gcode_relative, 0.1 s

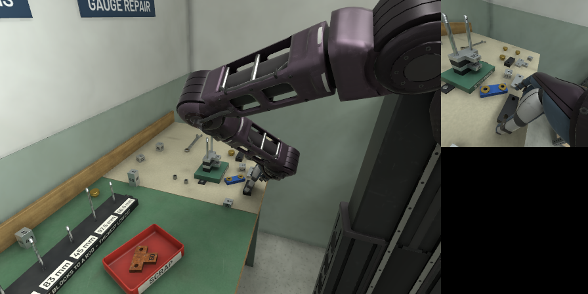R -229 -381 883, 0 -47 -88, -100 -1 0, 52, tips 13 -5 104, 13 83 105, 5 36 62, -8 34 55, -18 32 50. Base. Camera 413 -270 1344, -84 -28 -47, -32 95 2

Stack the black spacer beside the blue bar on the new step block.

G91 G1 X0.6 Y0.6 Z-4.0 A0.0 B0.0 C0.0 S52.2
